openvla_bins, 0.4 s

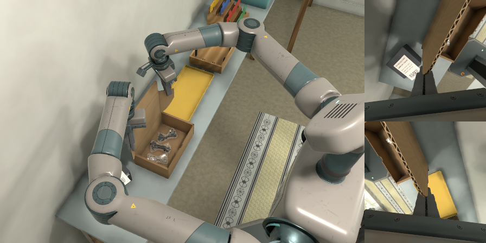R -57 -121 1368, 12 52 85, -52 -70 49, 2. L -184 91 1218, 2 69 73, 99 -9 7, 2. Camera 1242, 0 -58 -82

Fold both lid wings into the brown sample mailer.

131 135 123 129 160 173 0 137 125 130 128 95 81 0
